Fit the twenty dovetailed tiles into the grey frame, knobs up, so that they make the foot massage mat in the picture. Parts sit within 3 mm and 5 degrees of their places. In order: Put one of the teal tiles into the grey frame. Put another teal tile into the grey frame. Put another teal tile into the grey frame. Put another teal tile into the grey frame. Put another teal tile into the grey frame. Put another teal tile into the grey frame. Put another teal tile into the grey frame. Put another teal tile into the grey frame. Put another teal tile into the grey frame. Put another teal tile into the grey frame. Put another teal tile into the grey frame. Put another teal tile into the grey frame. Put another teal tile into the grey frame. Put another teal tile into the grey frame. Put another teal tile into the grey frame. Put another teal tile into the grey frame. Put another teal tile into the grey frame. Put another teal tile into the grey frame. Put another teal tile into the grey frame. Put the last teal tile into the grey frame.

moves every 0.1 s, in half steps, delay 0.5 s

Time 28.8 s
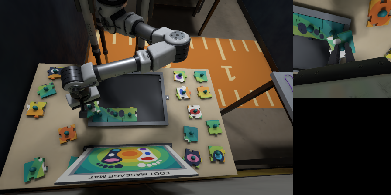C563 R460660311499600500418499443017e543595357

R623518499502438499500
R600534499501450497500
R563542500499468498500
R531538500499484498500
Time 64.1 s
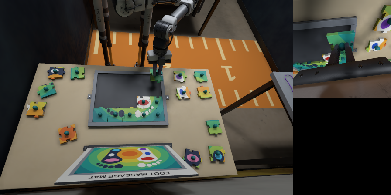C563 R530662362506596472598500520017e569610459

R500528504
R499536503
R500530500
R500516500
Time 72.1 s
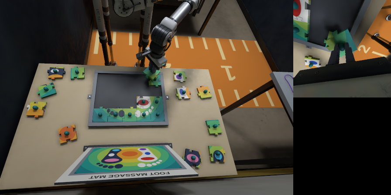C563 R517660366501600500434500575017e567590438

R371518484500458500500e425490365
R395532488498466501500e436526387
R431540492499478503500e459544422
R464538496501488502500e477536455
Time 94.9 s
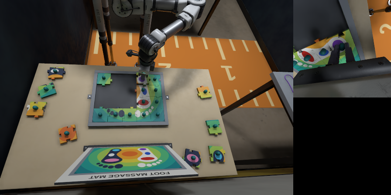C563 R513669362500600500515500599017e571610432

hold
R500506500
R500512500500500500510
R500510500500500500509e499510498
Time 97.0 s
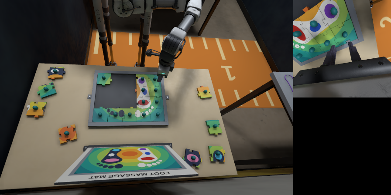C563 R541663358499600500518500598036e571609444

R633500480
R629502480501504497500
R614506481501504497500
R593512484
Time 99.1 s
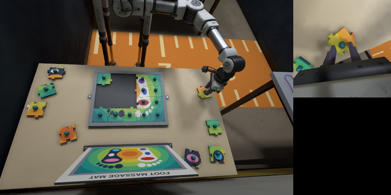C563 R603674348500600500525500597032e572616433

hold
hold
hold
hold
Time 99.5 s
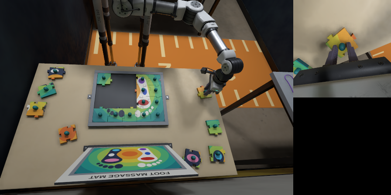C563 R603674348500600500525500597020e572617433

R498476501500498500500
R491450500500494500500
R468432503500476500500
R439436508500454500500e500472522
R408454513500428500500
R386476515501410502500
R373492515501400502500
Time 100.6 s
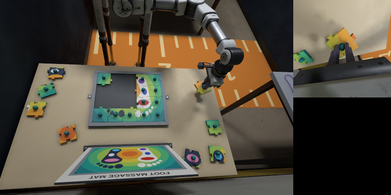C563 R589661350501600499486501599017e571609440

R369500515501396502500
R369500515501396502500
R369500515501396502500
R369500515501396502500
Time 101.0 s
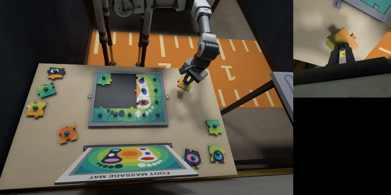C563 R563660353501600500425501566017e571606444

R369500515501396502500
R369502515501398502500
R373506515501400502500e480456429
R390520513501414502500e481474427
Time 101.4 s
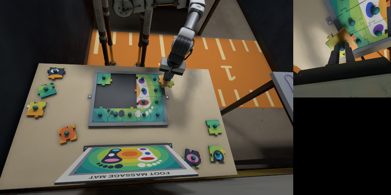C563 R537660356501600500400501499017e570600440

R415534509501432502500e492516430
R447540506501456502500e501536448
R472536503500476500500e501528466
R489522501500490500500
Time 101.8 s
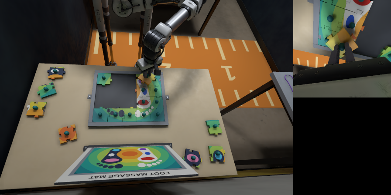C563 R511660360501600500425500433017e566590428

hold
hold
R500500500
hold
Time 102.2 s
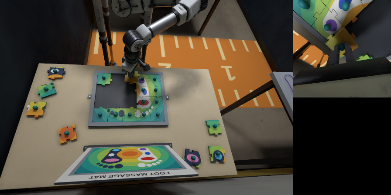C563 R496667362500600500459500409017e565593417

R500502500
R500504500500502500500
R500510500
R500516500
R500516500
hold
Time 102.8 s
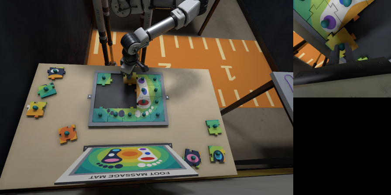C563 R495669362500600500462500408017e565594416

hold
hold
R502506499
R502512499500500500510
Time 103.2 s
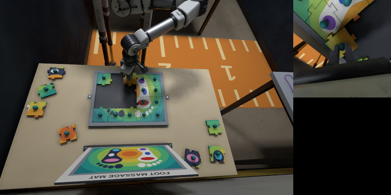C563 R495672362500600500461500408017e565595416

R500510500500500500509
hold
hold
hold
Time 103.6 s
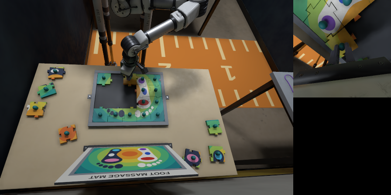C563 R495672362500600500461500408017e566595416

hold
R500496500500500500510
R496476497
R485454492
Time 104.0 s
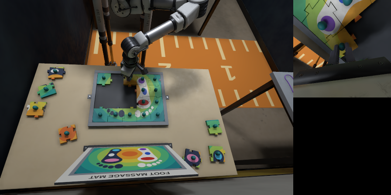C563 R495674362500600500461500408026e566596415

R447446475500498500500
R407454457500494500500
R380474444500492500500
R372490441500492500500e417490363
R369498441500492500500
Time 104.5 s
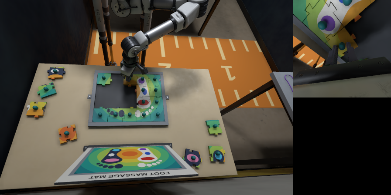C563 R494671361500600500461500408033e565594415

R368500439500492500500
R368500439500492500500
R366502440498492501500
R366502440498492501500e381516415
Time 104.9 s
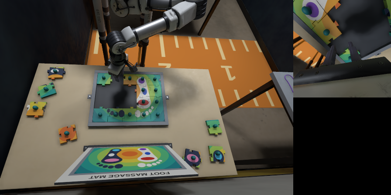C563 R475663353500600500465500406036e552589391

R368502439499492503500
R369500436501492502500
R369502436500492500500
R367502437498494501500
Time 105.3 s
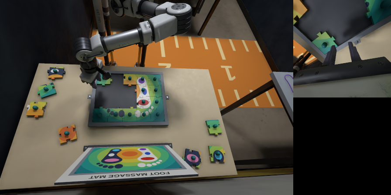C563 R449663341501600501470501405036e529588369

R371504440498494501500
R383506445498492501500
R400512452
R430518464498496501500
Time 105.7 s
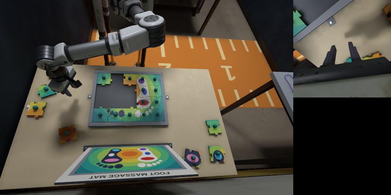C563 R422663328500600501475501403036e503592355

R459522476
R484516486498498501500
hold
hold
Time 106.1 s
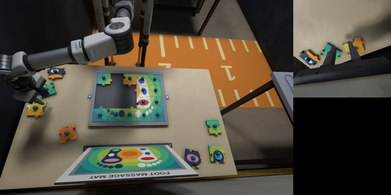C563 R396663317500600501480501402036e477597351

hold
R498524496
R497544495500500500491
R498546496
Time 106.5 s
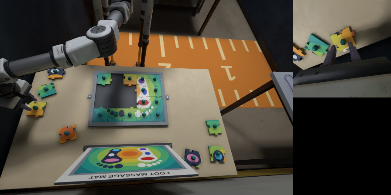C563 R388666313500600500482500402036e470600351

R499528498
R500514500
hold
hold
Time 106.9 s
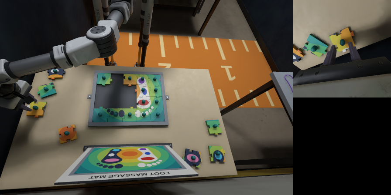C563 R388669313500600500482500402036e470603351

R500498500500500500473
hold
R500500500
hold
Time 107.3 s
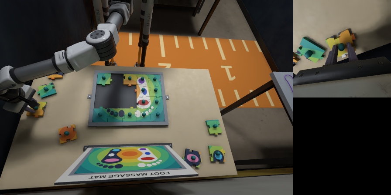C563 R388675312500600500482500402027e470605351

hold
hold
R503474501500502500500
R510448502500508500500
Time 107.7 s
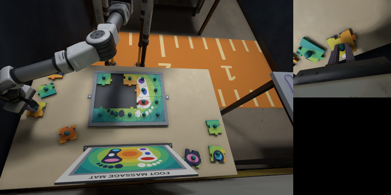C563 R388675312500600500482500402017e470605351

R534430505500528500500
R563436509500552500500
R595456510500576500500
R617476515500594500500
R627492517500604500500
R630498517501606502500e629510520
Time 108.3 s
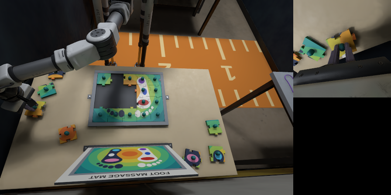C563 R389668313500600500478500403017e473600351

R628500518501606502500e624516527
R628502518500606500500
R630500517500606500500
R630500517500606500500
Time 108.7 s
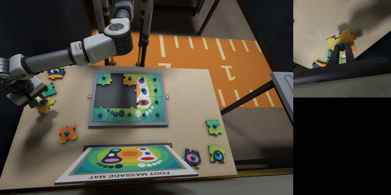C563 R409660315500600499429500429017e495596353

R629500516500606500500
R627500517500606500500
R627500517500606500500
R628500518500608500500
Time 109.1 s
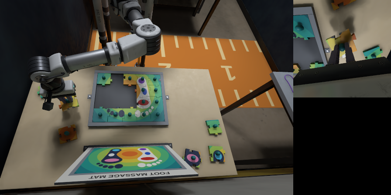C563 R438660319500600499400500505017e520599360

R628502518499608498500
R625506517500604500500
R607520513500590500500
R586534510500572500500
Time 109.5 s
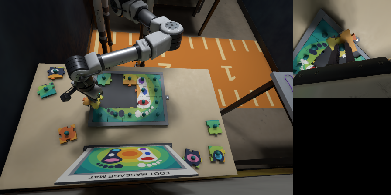C563 R461660322500600500423500564017e540602373

R554542509499548498500
R529538503499524498500
R510524502500510500500
hold
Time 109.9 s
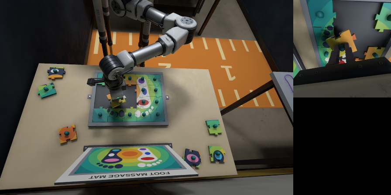C563 R487661325499600500486500599017e555608388

R500500500500500500500
hold
hold
R500502500499500498500
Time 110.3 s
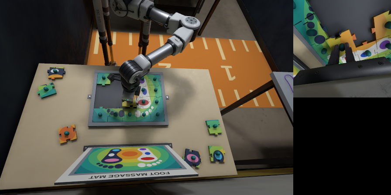C563 R496669326500600500515500599017e559612393

R500506500
R500512500499500498500
R499516498
R500512500
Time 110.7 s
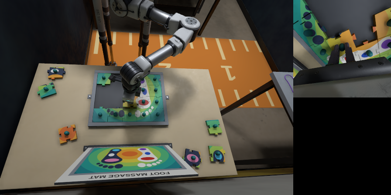C563 R497669326500600500516500599017e559612393

R500506500
hold
hold
R500506500
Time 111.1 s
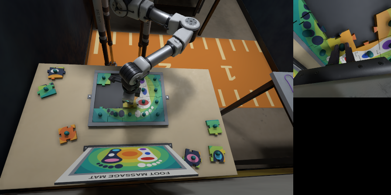C563 R497671326501600499516501599017e559613393

R500512500500498500510
R500510500500498500509
hold
hold
R502496499500500500510
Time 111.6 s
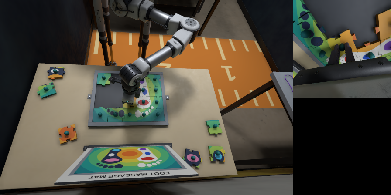C563 R497672326501600499516501599017e559613393

R504474494500502500500
R509452482500506500500
R528444448500516500500
R545456412501524502500
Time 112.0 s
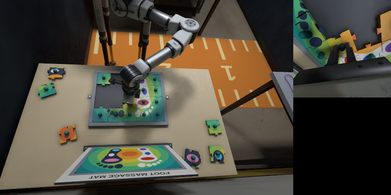C563 R497674326501600499515501599026e559614393

R554476394501528502500
R551496401501528502500
R538508425500522500500
R525514452500514500500
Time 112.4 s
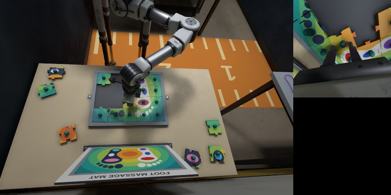C563 R498667324501600499518501598036e558610391

R512512476
hold
hold
hold
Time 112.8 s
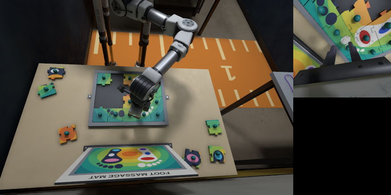C563 R508663304500600500536500593036e551610383

B501501500
B503506500
B505513500
B508521500
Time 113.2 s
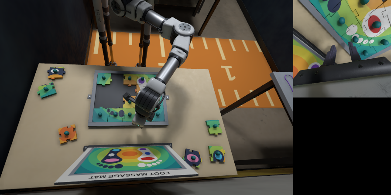C563 R510665299500600501540500592036e550611381

B511527500
B513532500
B514537500
B515540499
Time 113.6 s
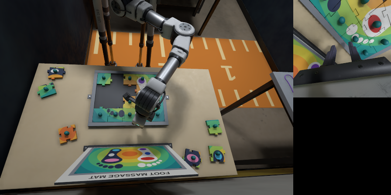C563 R512665299500600500540500592036e553611380

B517543499
R500500500 B517543499
B517543500
B516541500
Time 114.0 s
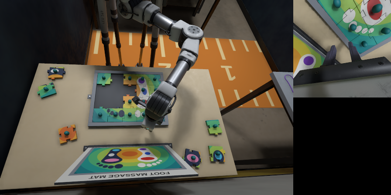C563 R525665294500600500540500592036e565611376

B515539500
B513534500
B511529500
B509523500
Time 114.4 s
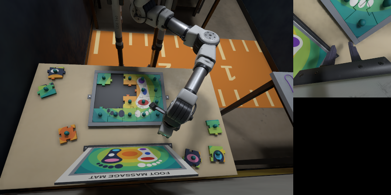C563 R540665289500600500540500592036e583611370

B507517500
B504509500
hold
hold
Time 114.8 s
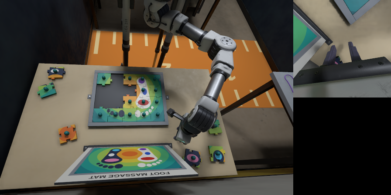C563 R556665284500600500540500592036e597611365

hold
hold
hold
hold
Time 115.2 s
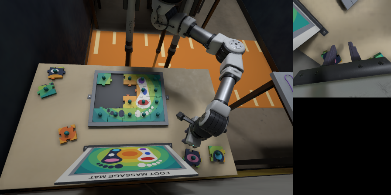C563 R562665282500600500540500592036e602611364

R509500482
R519500461
R530502440
R536502428
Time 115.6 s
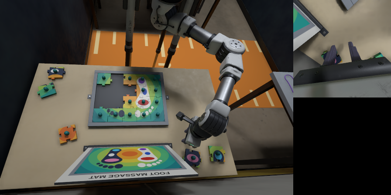C563 R562665282500600500540500592036e602611364

R536504428
R531506437
R525508452
R519508466
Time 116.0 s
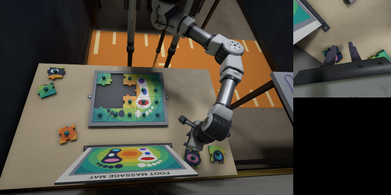C563 R565665275500600500540500592036e598611360

R509506482
hold
hold
hold
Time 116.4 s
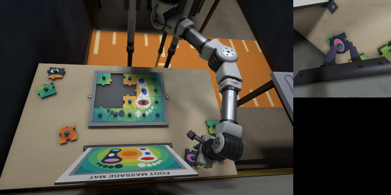C563 R571666262500600501540500592036e589612351

hold
R500522500
R500542500500500500491
R500544500
R500528500
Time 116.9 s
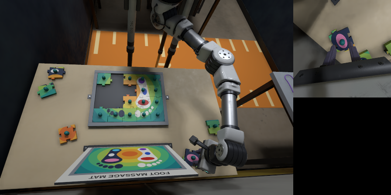C563 R572666260500600500540500592036e587612350

R500514500
hold
hold
R500498500500500500473
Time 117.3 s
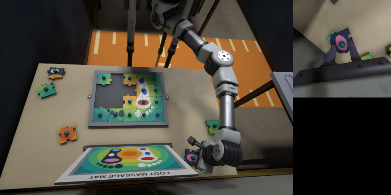C563 R572673260500600500540500592027e588615350

hold
hold
R500500500
hold
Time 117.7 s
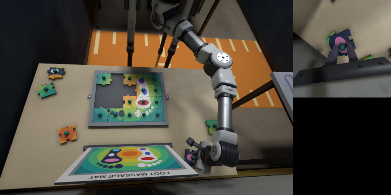C563 R572674260500600500540500592027e588616350

hold
hold
hold
R499500503
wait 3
R498476501
R496450509
